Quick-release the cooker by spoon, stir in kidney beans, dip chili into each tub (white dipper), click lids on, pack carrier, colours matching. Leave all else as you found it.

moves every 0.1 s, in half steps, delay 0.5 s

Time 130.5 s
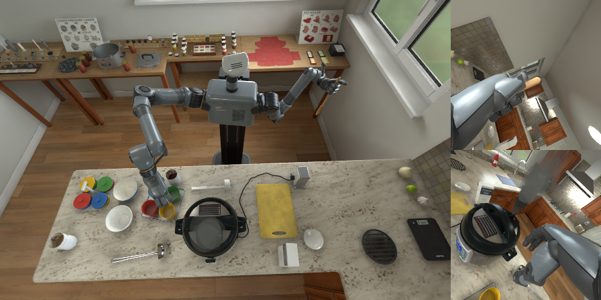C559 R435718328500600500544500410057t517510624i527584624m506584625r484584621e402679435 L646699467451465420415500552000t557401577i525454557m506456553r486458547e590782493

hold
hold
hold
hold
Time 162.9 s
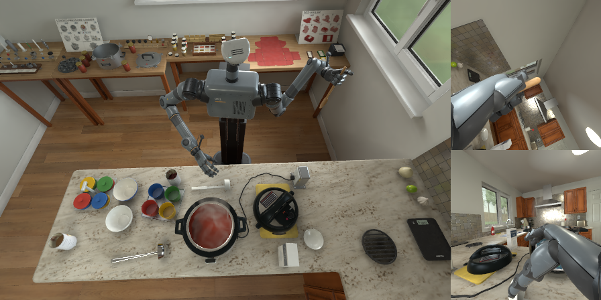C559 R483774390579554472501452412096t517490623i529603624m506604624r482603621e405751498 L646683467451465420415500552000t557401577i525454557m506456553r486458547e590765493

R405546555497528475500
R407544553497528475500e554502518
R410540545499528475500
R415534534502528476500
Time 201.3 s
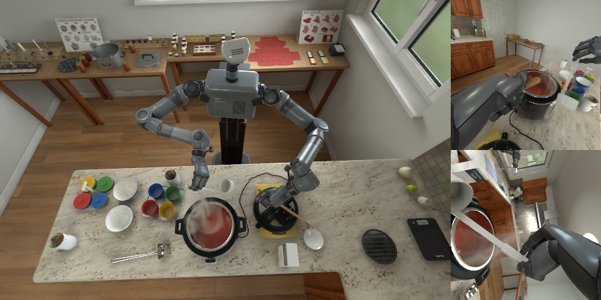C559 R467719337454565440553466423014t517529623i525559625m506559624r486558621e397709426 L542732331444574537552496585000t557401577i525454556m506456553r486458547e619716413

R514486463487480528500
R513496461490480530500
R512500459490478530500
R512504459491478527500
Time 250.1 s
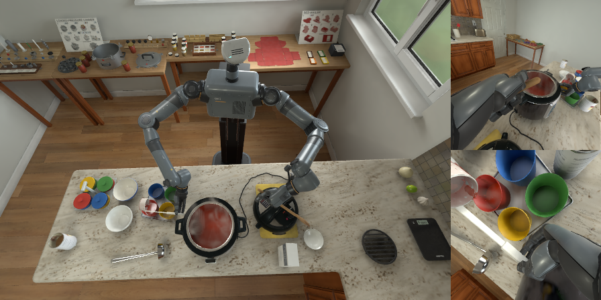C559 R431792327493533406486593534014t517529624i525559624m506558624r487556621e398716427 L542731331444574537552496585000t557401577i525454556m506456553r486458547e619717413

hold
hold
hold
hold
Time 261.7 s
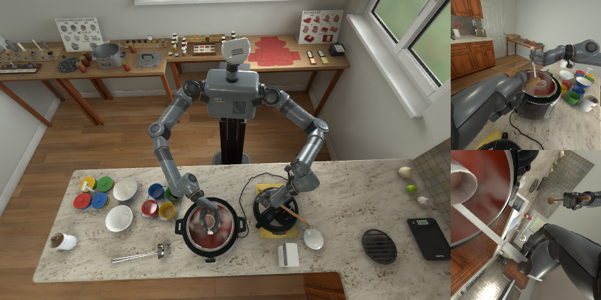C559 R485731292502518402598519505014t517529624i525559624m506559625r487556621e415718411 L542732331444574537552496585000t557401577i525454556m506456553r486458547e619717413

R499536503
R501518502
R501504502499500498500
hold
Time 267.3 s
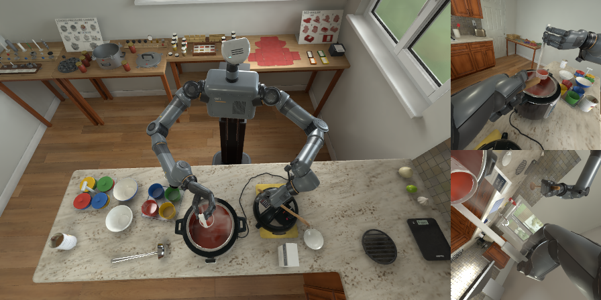C559 R479704301502491400600504502014t517529624i525559624m506559625r487556621e408725419 L542731331444574537552496585000t557401577i525454556m506456553r486458547e619717413

R488500507
R475500512
R460502519500498500500
R448504526
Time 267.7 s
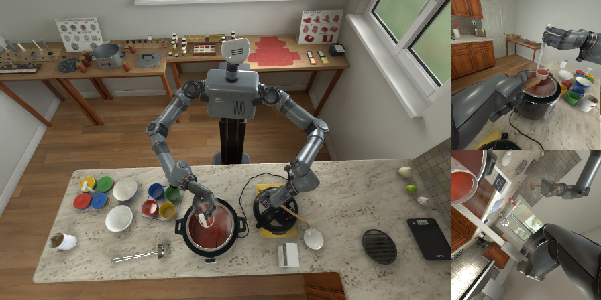C559 R479704301502491400600504502014t517529624i525559624m506559625r487556621e408725419 L542731331444574537552496585000t557401577i525454556m506456553r486458547e619717413

R431504533500498500500
R421504539500496500500
R419506539
R419508539500498500500
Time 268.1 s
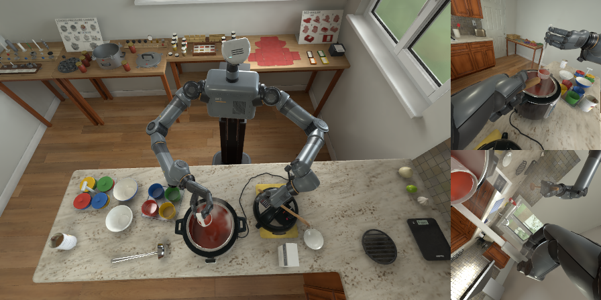C559 R476704303502491400600504502014t517529624i525559624m506559625r487556621e407726421 L542731331444574537552496585000t557401577i525454556m506456553r486458547e619717413

R421512541500496500500e485530555
R425518544
R429526544500496500500
R433532544500496500500
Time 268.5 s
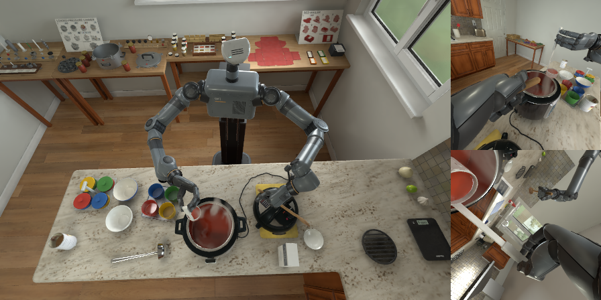C559 R461706310505491401600504505014t517529624i525559624m506559625r487556621e401731430 L542731331444574537552496585000t557401577i525454556m506456553r486458547e619717413

R436540546499496498500m500486492r499498500
R439546547499496498500
R443550547502494499500
R443550547500494500500
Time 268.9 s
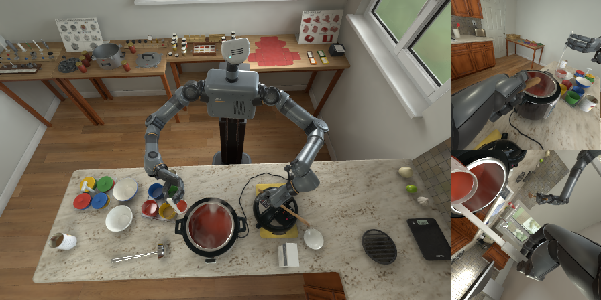C559 R445709319507491401600504507014t517529624i525559624m506559625r487556621e397737443 L542731331444574537552496585000t557401577i525454556m506456553r486458547e619716413

R440552546500494500500
R438552545500494500500m500487493r499498499
R437548543502494499500
R435546542502492499500
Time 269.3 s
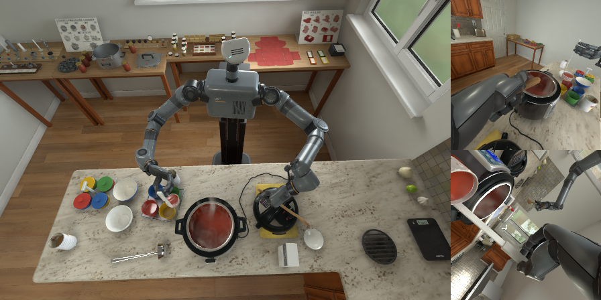C559 R432717329511491401599504511014t517529624i525559624m506559624r487556621e396743455 L542731331444574537552496585000t557401577i525454556m506456553r486458547e619716413

R432544541500492500500
R429542540500492500500t503534486r499499500
R429542540502492499500
R433540538500492500500
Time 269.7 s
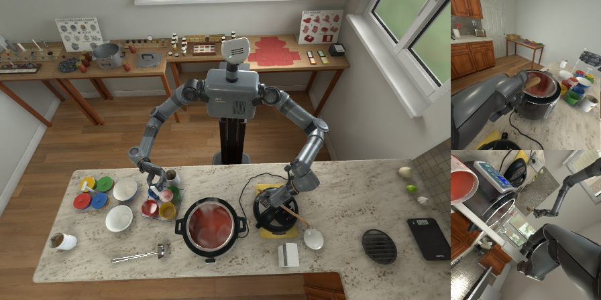C559 R419728339516491402599504516014t517529624i525559624m506558624r487555621e397747465 L542731331444574537552496585000t557401577i525454556m506456553r486458547e619716413

R440536533500492500500
R450528527t504534486r499498499
R463520520502496499500
R476516516
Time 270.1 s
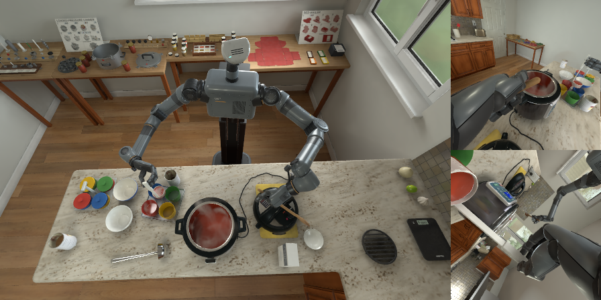C559 R404737348522491403598504522014t517529624i525559624m506559624r487556621e396747470 L542731331444574537552496585000t557401577i525454556m506456553r486458547e619716413

R488508509501498502500r499499500
hold
R500498500500500500500
R502498499
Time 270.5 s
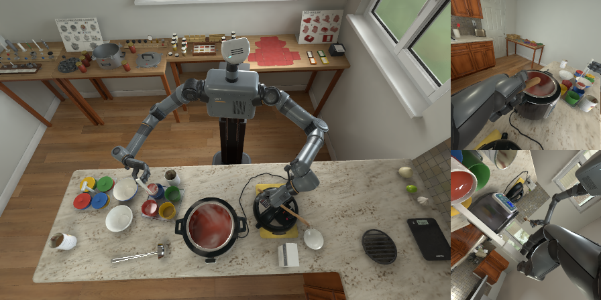C559 R392744355526491404596504526014t517529624i525559624m506559624r487556621e395745471 L542731331444574537552496585000t557401577i525454556m506456553r486458547e619716413

hold
hold
R521502499502500516500
R542506499501500532500
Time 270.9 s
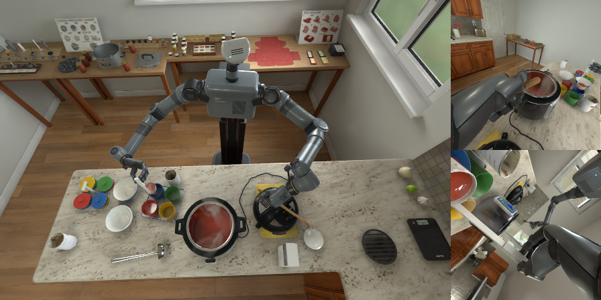C559 R390746356528491404596504528014t517529624i525559624m506559624r487556621e395744470 L542731331444574537552496585000t557401577i525454556m506456553r486458547e619716413

R551508500502500538500
R553508499502500538500
R551508498502500538500
R550510496503500537500
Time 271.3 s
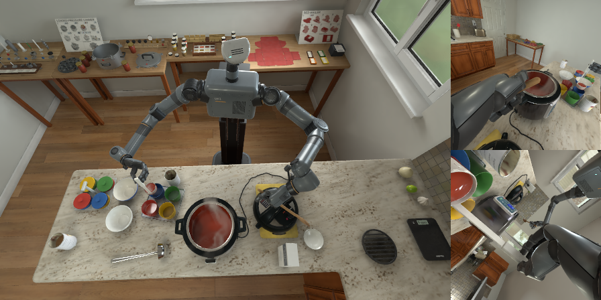C559 R390746356528491404596505527014t517529624i525559624m506559624r487556621e395745470 L542731331444574537552496585000t557401577i525454556m506456553r486458547e619716413

R548514497503500537500
R546518498503500537500
R544522498502500540500e487474505
R545528500502498540500
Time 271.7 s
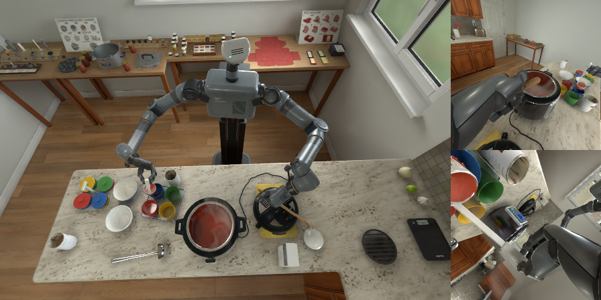C559 R401748355529500404591531527014t517529624i525559624m506559624r487556621e393741476 L542731331444574537552496585000t557401577i525454556m506456553r486458547e619716413

R544532498503498537500
R544534496503500537500
R542536497502500538500
R542538497503500537500
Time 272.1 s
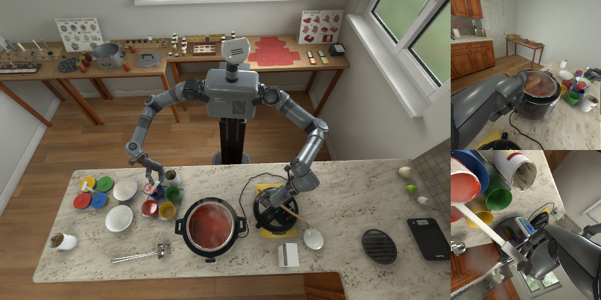C559 R412752355527510404579554528014t517529624i525559624m506558624r487555620e390736479 L542731331445574537552496585000t557401577i525454556m506456553r486458547e619716413

R538538498503500537500
R533540498504500539500
R530544499504500539500
R523546500503500537500
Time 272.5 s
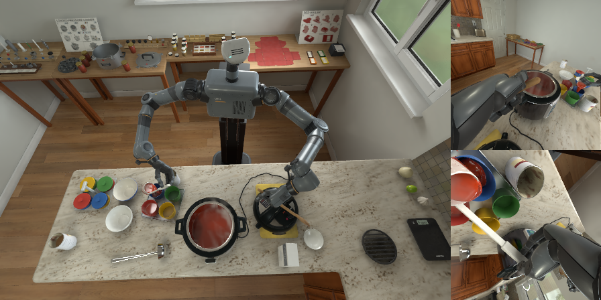C559 R421760354523519404561574529014t517529624i525559624m506558624r487555620e387730478 L542731331444574537552496585000t557401577i525454556m506456553r486458547e619717413

R521550499503498537500
R519550499504500539500
R519550499502500540500
R519550499502500538500
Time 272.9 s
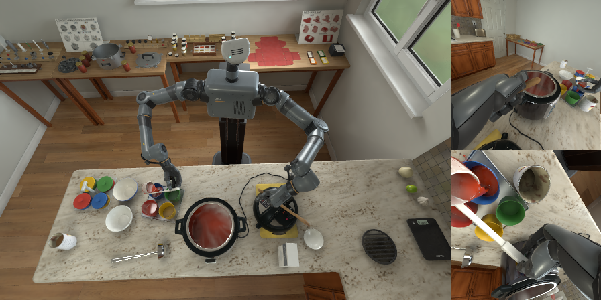C559 R429770354516526405538587531014t517529624i525559624m506558624r487555620e384721472 L542731331445574537552496585000t557401577i525454556m506456553r486458547e619717413

R519552499503500537500
R516548498503502535500
R510528498502502523500
R504508500502500510500
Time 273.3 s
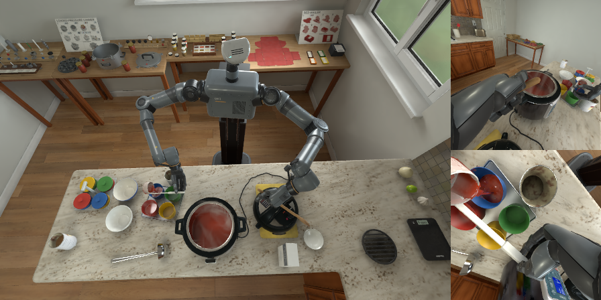C559 R433781354509531405513594532014t517529624i525559624m506558624r487555620e385722463 L542731331445574537552496585000t557401577i525454556m506456553r486458547e619717413

hold
R499500503
hold
hold
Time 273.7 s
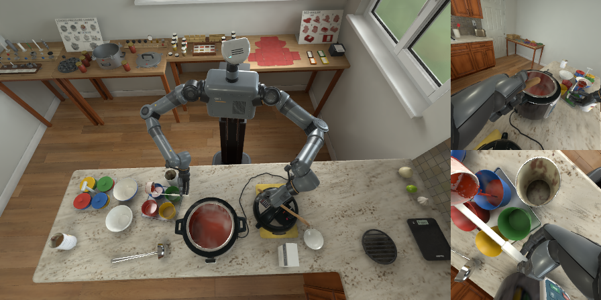C559 R436791353500534406488594533014t517529624i525559624m506558624r487555620e390731455 L542731331445574537552496585000t557401577i525454556m506456553r486458547e619717413

hold
hold
hold
hold
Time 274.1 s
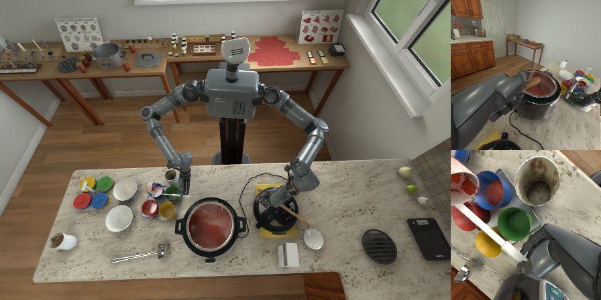C559 R436792353500534406486593534014t517529624i525559624m506558624r487555620e391732454 L542731331444574537552496585000t557401577i525454556m506456553r486458547e619717413

hold
hold
hold
hold
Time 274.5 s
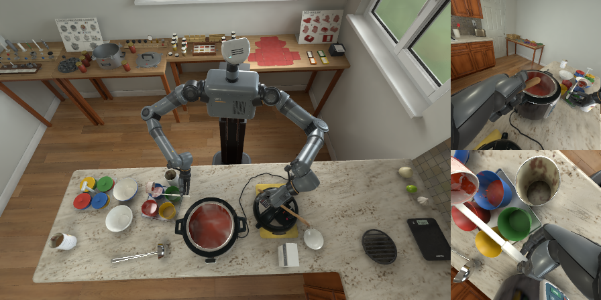C559 R436792353500534406486593534014t517529624i525559624m506558624r487555620e390732454 L542731331444574537552496585000t557401577i525454556m506456553r486458547e619717413

hold
hold
hold
hold
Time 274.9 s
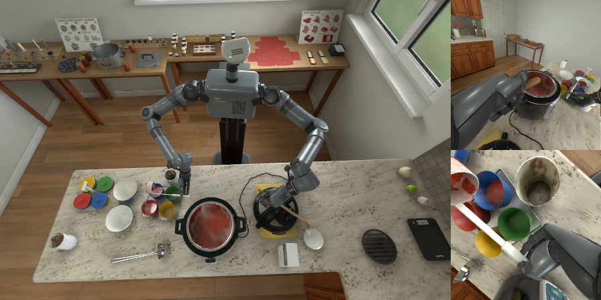C559 R436792353500534406486593534014t517529624i525559624m506558624r487555620e390732454 L542731331444574537552496585000t557401577i525454556m506456553r486458547e619717413

hold
hold
hold
hold
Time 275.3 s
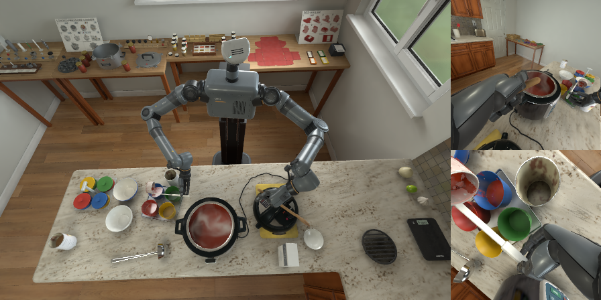C559 R436792353500534406486593534014t517529624i525559624m506558624r487555620e390732454 L542731331444574537552496585000t557401577i525454556m506456553r486458547e619717413

hold
hold
hold
hold
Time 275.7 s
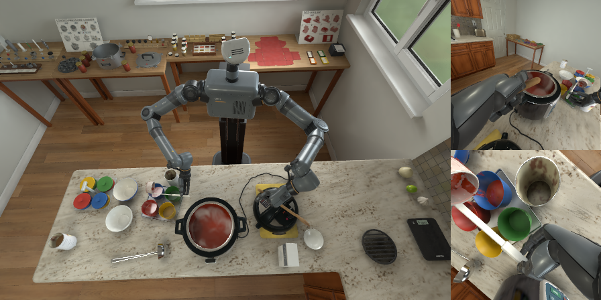C559 R436792353500534406486593534014t517529624i525559624m506558624r487555620e390732454 L542731331444574537552496585000t557401577i525454556m506456553r486458547e619717413

hold
hold
hold
hold
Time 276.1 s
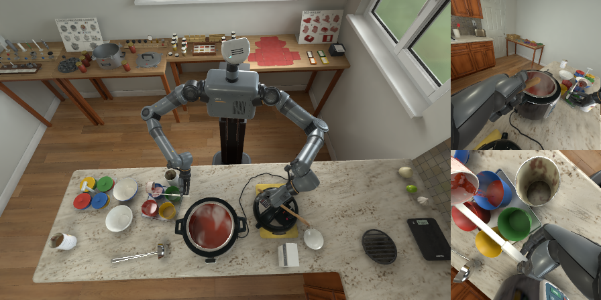C559 R436792353500534406486593534014t517529624i525559624m506558624r487555620e390732454 L542731331444574537552496585000t557401577i525454556m506456553r486458547e619717413

hold
hold
hold
hold
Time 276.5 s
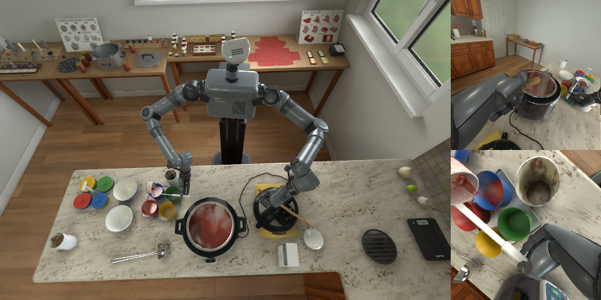C559 R436792353500534406486593534014t517529624i525559624m506558624r487555620e390732454 L542731331444574537552496585000t557401577i525454556m506456553r486458547e619717413

hold
hold
hold
hold
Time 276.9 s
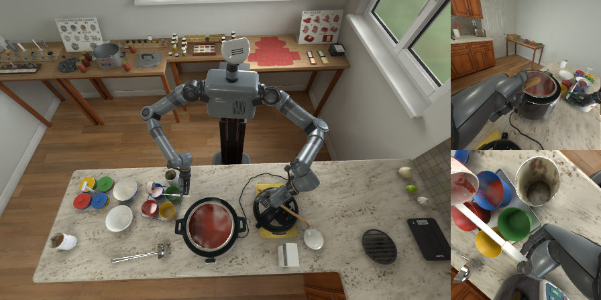C559 R436792353500534406486593534014t517529624i525559624m506558624r487555620e390732454 L542731331444574537552496585000t557401577i525454556m506456553r486458547e619717413

hold
hold
hold
hold
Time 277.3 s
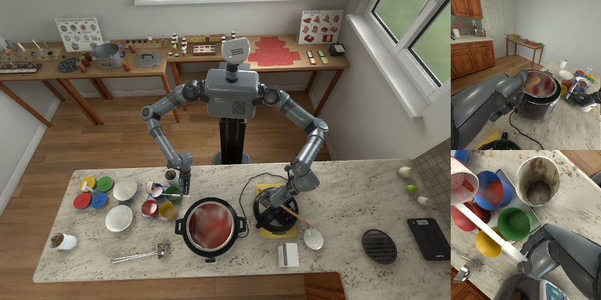C559 R436792353500534406486593534014t517529624i525559624m506558624r487555620e390732454 L542731331444574537552496585000t557401577i525454556m506456553r486458547e619717413

hold
hold
hold
hold
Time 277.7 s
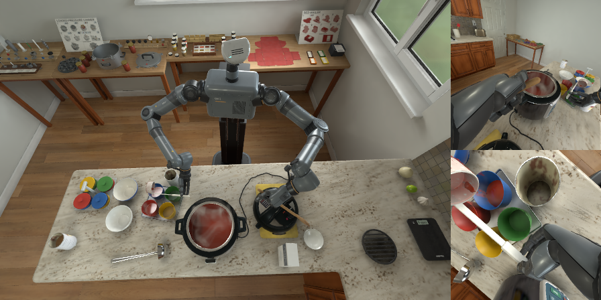C559 R436792353500534406486593534014t517529624i525559624m506558624r487555620e390732454 L542731331444574537552496585000t557401577i525454556m506456553r486458547e619717413

hold
hold
hold
hold
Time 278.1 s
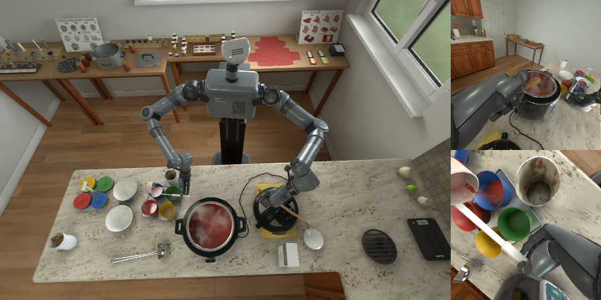C559 R436792353500534406486593534014t517529624i525559624m506558624r487555620e390732454 L542731331444574537552496585000t557401577i525454556m506456553r486458547e619717413

hold
hold
hold
hold
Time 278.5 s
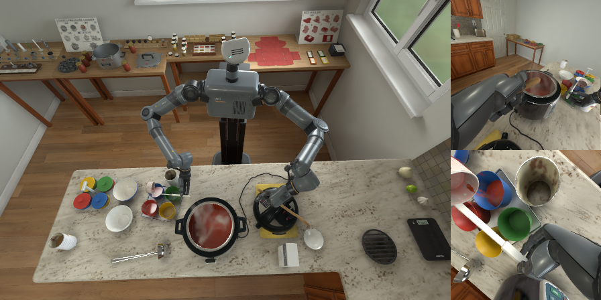C559 R436792353500534406486593534014t517529624i525559624m506558624r487555620e390732454 L542731331444574537552496585000t557401577i525454556m506456553r486458547e619717413

hold
hold
hold
hold
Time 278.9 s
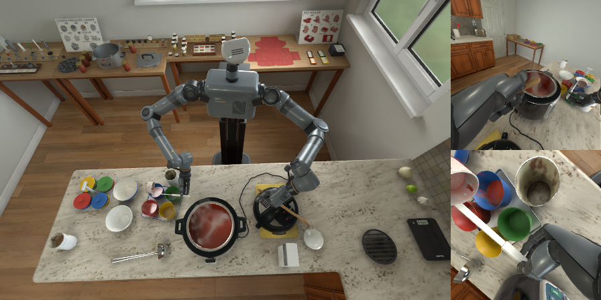C559 R436792353500534406486593534014t517529624i525559624m506558624r487555620e390732454 L542731331444574537552496585000t557401577i525454556m506456553r486458547e619717413

hold
R492478501499500485500
R484456502497500469500t503534486r499500500
R480446503498500462500
